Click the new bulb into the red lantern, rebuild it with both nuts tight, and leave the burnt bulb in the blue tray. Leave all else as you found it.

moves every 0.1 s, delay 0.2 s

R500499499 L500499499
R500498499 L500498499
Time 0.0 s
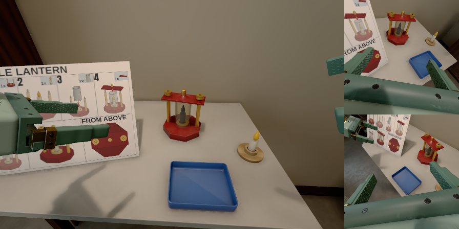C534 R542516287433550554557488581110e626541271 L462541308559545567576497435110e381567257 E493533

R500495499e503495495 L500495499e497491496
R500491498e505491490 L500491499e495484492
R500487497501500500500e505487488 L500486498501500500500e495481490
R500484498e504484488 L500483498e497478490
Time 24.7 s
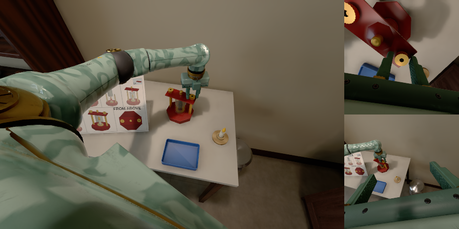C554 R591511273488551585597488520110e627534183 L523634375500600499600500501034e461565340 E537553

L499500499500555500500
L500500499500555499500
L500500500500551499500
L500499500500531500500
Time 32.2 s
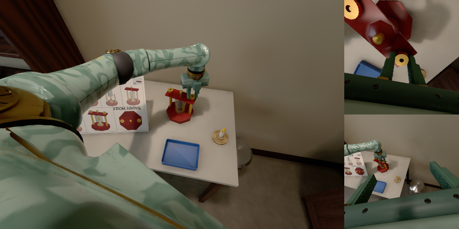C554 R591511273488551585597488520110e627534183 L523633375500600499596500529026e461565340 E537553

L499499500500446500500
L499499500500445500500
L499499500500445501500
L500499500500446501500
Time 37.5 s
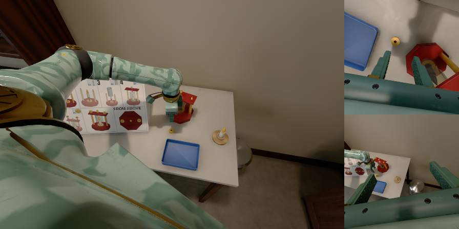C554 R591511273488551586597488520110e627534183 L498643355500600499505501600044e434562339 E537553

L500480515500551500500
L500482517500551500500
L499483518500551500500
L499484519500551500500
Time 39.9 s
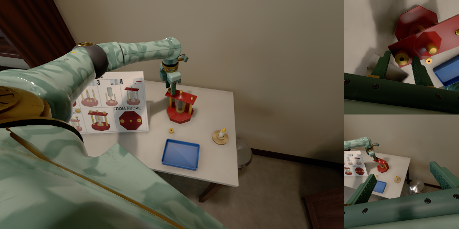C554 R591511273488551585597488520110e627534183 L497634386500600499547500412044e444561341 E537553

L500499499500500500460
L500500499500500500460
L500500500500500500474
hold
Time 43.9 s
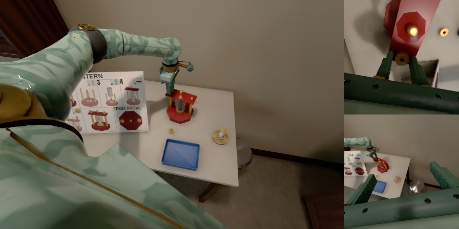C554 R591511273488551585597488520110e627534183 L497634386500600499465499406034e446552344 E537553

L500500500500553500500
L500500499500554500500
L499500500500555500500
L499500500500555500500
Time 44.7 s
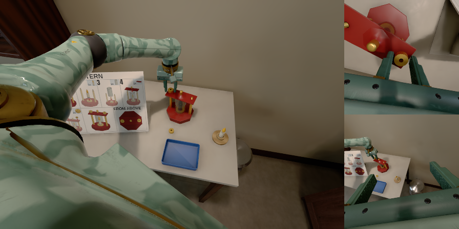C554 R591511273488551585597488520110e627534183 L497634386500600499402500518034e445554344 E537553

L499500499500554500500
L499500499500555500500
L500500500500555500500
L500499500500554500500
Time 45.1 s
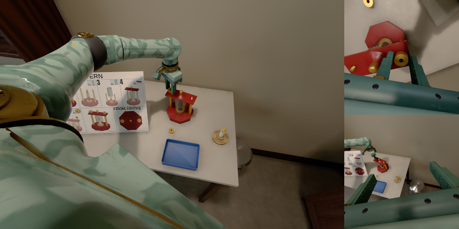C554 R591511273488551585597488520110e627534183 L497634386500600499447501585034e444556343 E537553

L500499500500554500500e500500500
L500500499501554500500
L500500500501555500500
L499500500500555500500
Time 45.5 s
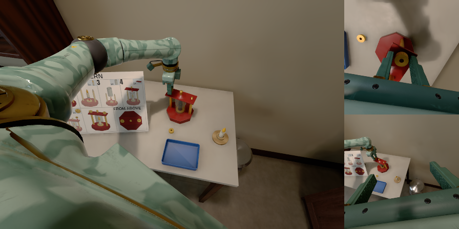C554 R591511273488551585597488520110e627534183 L497634386500600499528501596034e444558343 E537553

L500499500500554500500
L500500500500554500500
L500500499500554500500
L500499499500554500500e500500500
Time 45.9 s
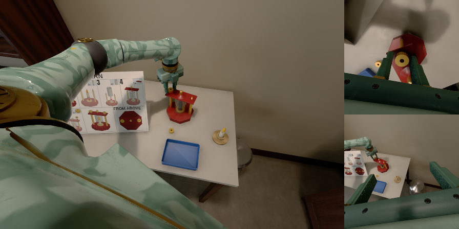C554 R591511273488551585597488520110e627534183 L497634386500600499590500543034e444559342 E537553

L500500500500554500500
L500500500500555500500
L500500499500555499500
L500500499500550499500
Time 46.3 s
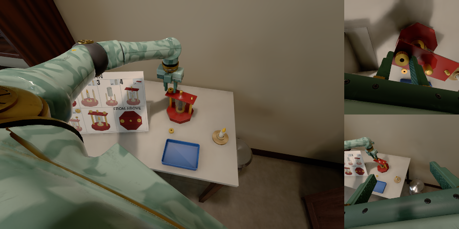C554 R591511273488551585597488520110e627534183 L497634386500600499593500463034e444560342 E537553

L499499500500531500500
L500499500500511500500
L500500500
L500500500500500500466
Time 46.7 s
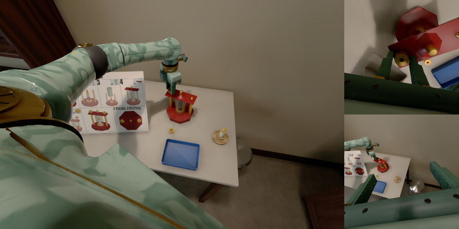C554 R591511273488551585597488520110e627534183 L497634386500600499548499412034e444562341 E537553

hold
hold
hold
hold
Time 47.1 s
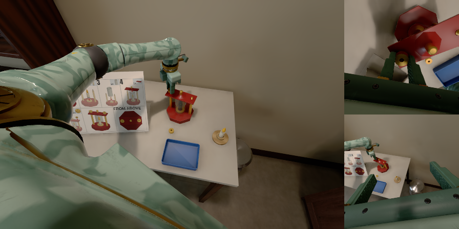C554 R591511273488551585597488520110e627534183 L498634386500600499546499411025e444562341 E537553

hold
L500499500500476500500
L500499500500453500500
L499499500500446500500e500494502
L499499500500446500500
L499499500500446500500
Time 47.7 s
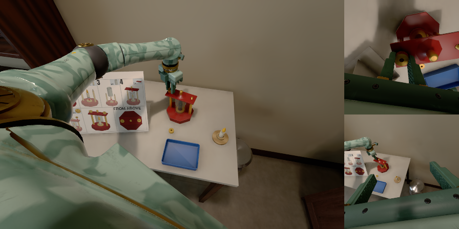C554 R591511273488551586597488520110e627534183 L498634386500600499574499433025e444562341 E537553

L499499500500446500500
L499499500500445501500
L499499500500445501500
L499499500500446500500e501494503
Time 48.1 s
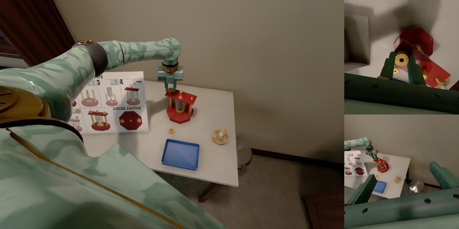C554 R591511273488551585597488520110e627534183 L498634386500600499600500510025e444560342 E537553

L499499500500446500500
L499499500500445501500
L499499500500445501500
L499499500500445500500
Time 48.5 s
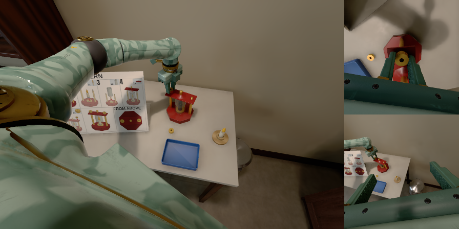C554 R591511273488551585597488520110e627534183 L498634386500600499560500580025e444558343 E537553

L499499500500445500500
L498499500500445500500
L499499500500446500500e501493502
L499499500500446500500
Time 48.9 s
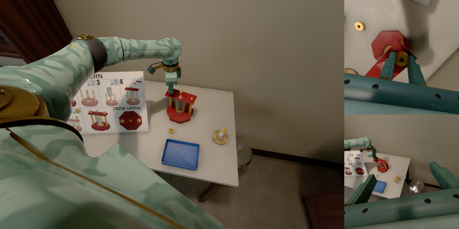C554 R591511273488551585597488520110e627534183 L498634386500600499480501598025e444557343 E537553

L499499500500445500500
L499499499500445500500
L499499499500446500500
L499499499500446500500
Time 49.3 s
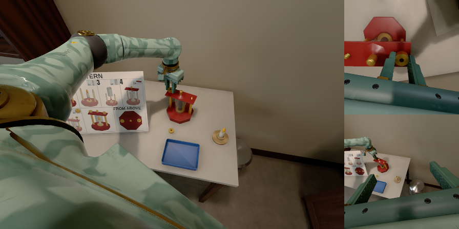C554 R591511273488551585597488520110e627534183 L498634386500600499414500551025e445555344 E537553

L499499499500445500500e502493502
L499499499500445500500
L499499499500446500500
L499499500500446500500
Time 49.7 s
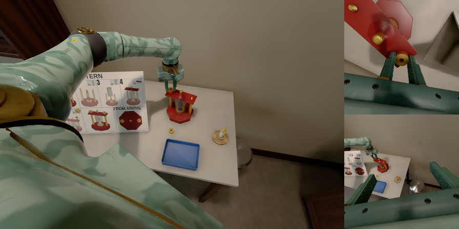C554 R591511273488551585597488520110e627534183 L497634386500600499405500470025e445553344 E537553

L500499500500449500510
L500499500500469500508
L500499500500489500500
hold
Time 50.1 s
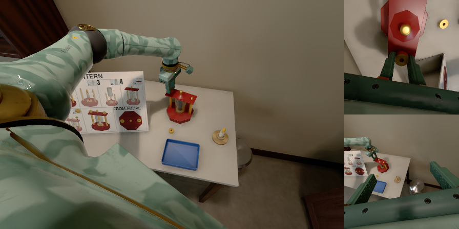C554 R591511273488551586597488520110e627534183 L497634386500600499456499410027e446552344 E537553

L500499499500505500500
L500499499500524500500
L500500500500544500500
L499500500500553500500
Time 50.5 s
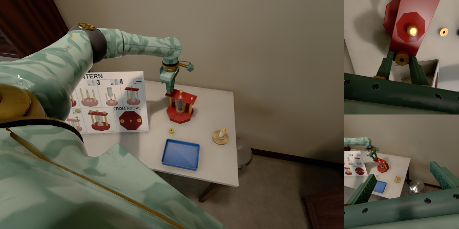C554 R591511273488551585597488520110e627534183 L497634386500600499463499407033e446551344 E537553

L499500499500555500500e499501500
L500499500500554500500
L500499500500554500500
L500500499500554500500
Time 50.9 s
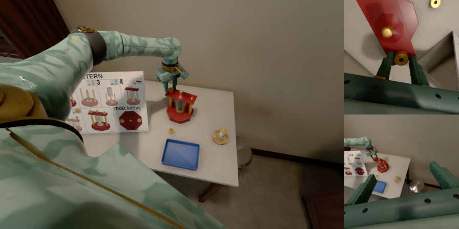C554 R591511273488551585597488520110e627534183 L497634386500600499410500457033e445553344 E537553

L500500499500555500500
L500500500500554500500
L499500500500554500500
L499500500500554500500
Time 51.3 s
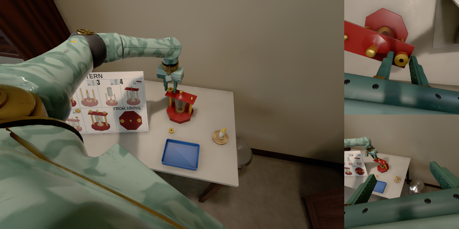C554 R591511273488551585597488520110e627534183 L498634386500600499408500538033e444555344 E537553

L500499500500554500500e501501500
L500500499500554500500
L500500500500555500500
L499500500500555500500
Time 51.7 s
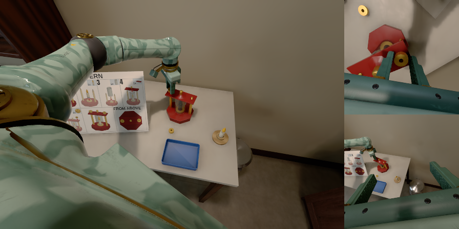C554 R591511273488551585597488520110e627534183 L497634386500600499466501594033e444556343 E537553

L500499500500554500500
L500500499500554500500
L500500499500555500500
L500500500500554500500e499499499
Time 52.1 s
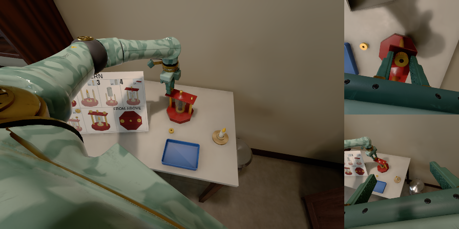C554 R591511273488551585597488520110e627534183 L497634386500600499547501588033e444558343 E537553

L500500500500554500500
L500499500500555499500
L500500499500555499500
L500499499500554500500
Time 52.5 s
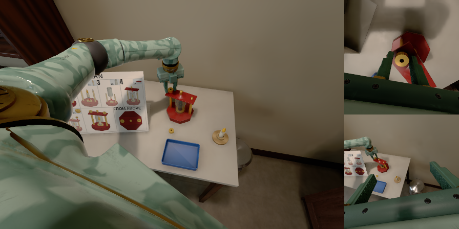C554 R591511273488551586597488520110e627534183 L497634386500600499597501524033e444559342 E537553

L500499500500554500500
L499500500500554500500
L500500500500550499500
L500500499500532499500
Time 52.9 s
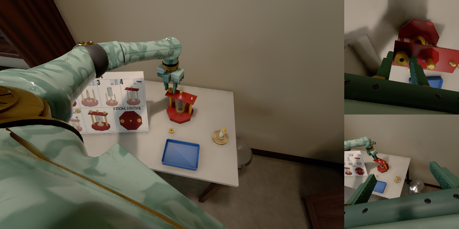C554 R591511273488551585597488520110e627534183 L497634386500600499583500444033e444561342 E537553

hold
L500499500
L500499500500500500467
hold
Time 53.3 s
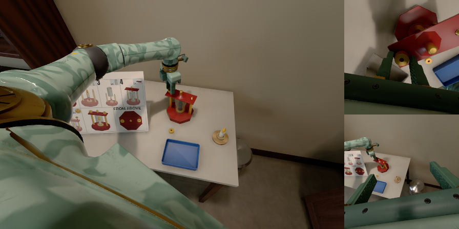C554 R591511273488551585597488520110e627534183 L497634386500600499547499412033e444562341 E537553

hold
hold
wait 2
L500500500500476500500e500495502
L500500500500453500500
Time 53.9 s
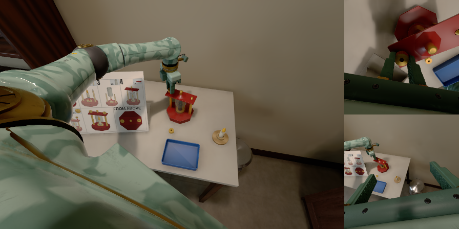C554 R591511273488551585597488520110e627534183 L497634386500600499547499411025e444562341 E537553

L500499500500446500500
L500499500500446501500
L499499500500445501500
L499499500501445500500
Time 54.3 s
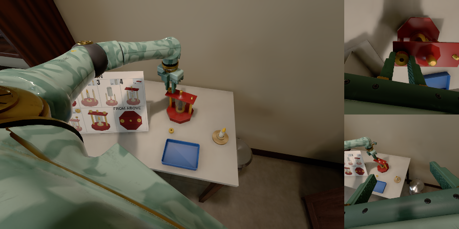C554 R591511273488551585597488520110e627534183 L498634386500600499586499450025e444560342 E537553

L499499500501445500500
L499499500500445501500e502494502
L499499500500446501500
L499499500500446500500
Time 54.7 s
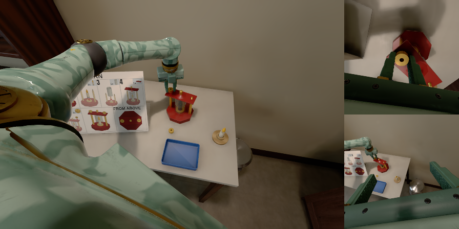C554 R591511273488551585597488520110e627534183 L498634386500600500595500531025e443560342 E537553

L499499500500446500500
L498499500500445500500
L498499500500445500500
L498499500500446500500e502494502
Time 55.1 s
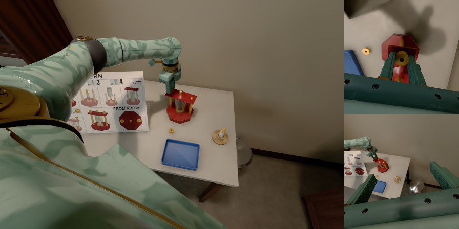C554 R591511273488551585597488520110e627534183 L498633386500600500542500591025e444558343 E537553

L498499500500446500500
L498499500500445500500
L498499500500445500500
L499499499500445500500
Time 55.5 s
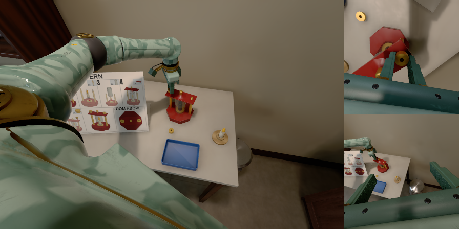C554 R591511273488551586597488520110e627534183 L498634386500600500460501592025e444556343 E537553

L499499499500446500500
L499499499499446500500e502493502
L499499499499446500500
L499499499500445500500
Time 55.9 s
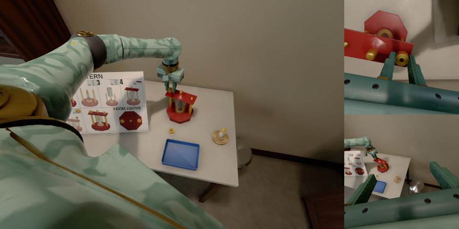C554 R591511273488551585597488520110e627534182 L498634386500600500405500531025e444555343 E537553

L499499499500445500500
L499499499500446500500
L499499499500446500500
L500499499500449500510e502493502
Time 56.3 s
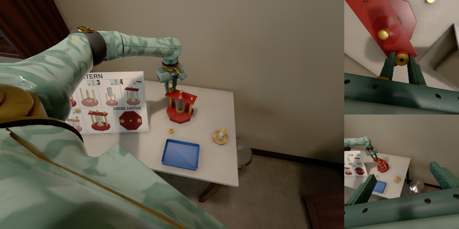C554 R591511273488551585597488520110e627534183 L497634386500600499413500451025e445553344 E537553

L500499500500468500508
L500499500500493500500
L500499500500522500500
L500499500500544500500
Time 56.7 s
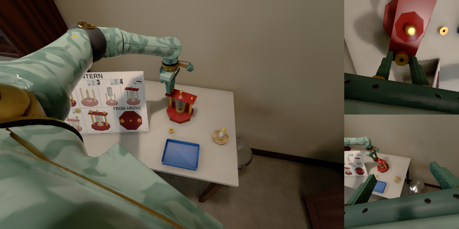C554 R591511273488551585597488520110e627534183 L497633386500600499464499407033e446550345 E537553

L499500499500553500500
L500500499500555500500
L500500500500554500500
L500500500500555500500
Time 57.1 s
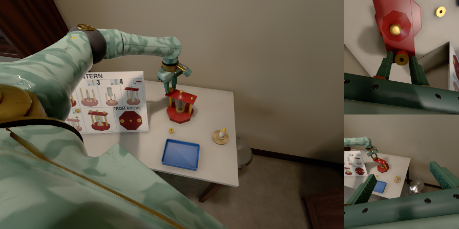C554 R591511273488551585597488520110e627534183 L497633386500600499421500439033e445552344 E537553

L499500499500555500500e500502500
L500499500500554500500
L500499500500554500500
L500500499500554500500
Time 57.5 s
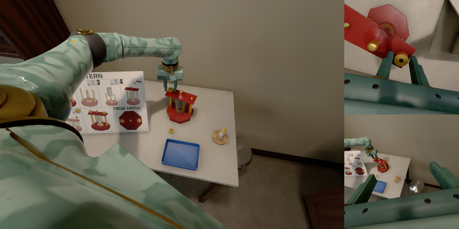C554 R591511273488551585597488520110e627534183 L497634386500600499402500518033e444554344 E537553

L500500500500555500500
L500500500500554500500
L499500499500554500500
L499499500500555500500e500501500
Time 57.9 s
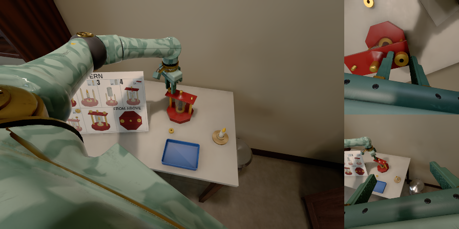C554 R591511273488551585597488520110e627534183 L498633386500600499448501585033e444556343 E537553

L500499500500555500500
L500500499500554500500
L500500499500554500500
L500500500500554500500
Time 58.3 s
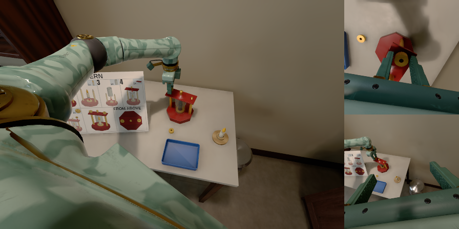C554 R591511273488551585597488520110e627534183 L497633386500600499528501596033e444557343 E537553

L500500500500554500500
L499500500500550500500
L500499500500531499500
L500499499500511500500
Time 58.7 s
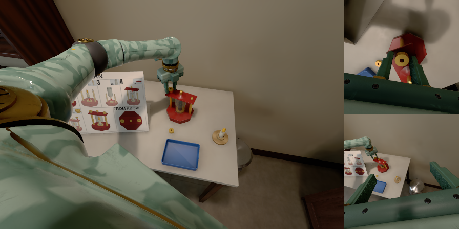C554 R591511273488551585597488520110e627534183 L497634386500600499590501544033e444560342 E537553

hold
L500500500500500500467
hold
hold
